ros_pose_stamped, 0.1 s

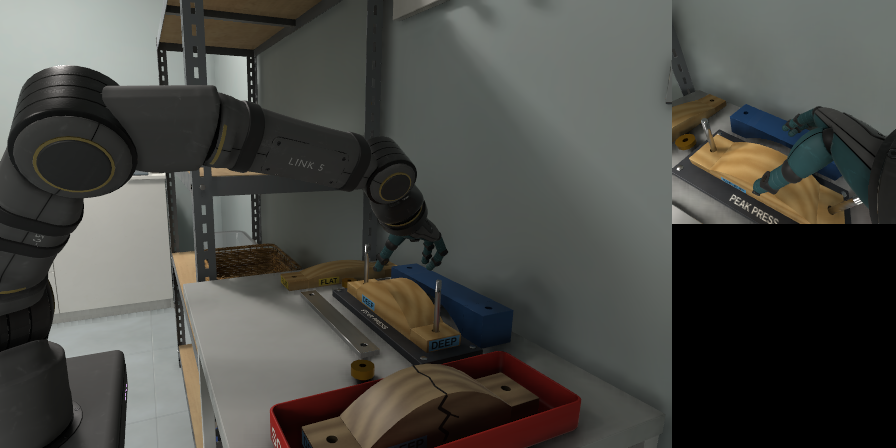R 593 -4 919, -1 52 -86, 100 -1 -2, 76, tips 13 -5 104, 17 83 106, 3 84 105. Base. Camera 229 -571 1118, 39 90 -20, 92 -40 1
pose: {position: {x: 0.5925, y: -0.0042, z: 0.9187}, orientation: {x: -0.685, y: -0.677, z: -0.185, w: 0.195}}
gripper: {position: 0.0765}
thumb: {thumb_x: 0.0127, thumb_y: -0.0053, thumb_z: 0.1044}
index: {index_x: 0.0174, index_y: 0.0832, index_z: 0.1057}
middle: {middle_x: 0.0032, middle_y: 0.0845, middle_z: 0.1054}
base: {forward: 0.0000, left: 0.0000, turn_left: 0.000}

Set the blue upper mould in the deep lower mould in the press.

pose: {position: {x: 0.6249, y: -0.0028, z: 0.9272}, orientation: {x: -0.701, y: -0.694, z: -0.112, w: 0.118}}
gripper: {position: 0.0762}
thumb: {thumb_x: 0.0125, thumb_y: -0.0055, thumb_z: 0.1037}
index: {index_x: 0.0174, index_y: 0.0831, index_z: 0.1055}
middle: {middle_x: 0.0032, middle_y: 0.0839, middle_z: 0.1055}
base: {forward: 0.0001, left: 0.0000, turn_left: 0.000}
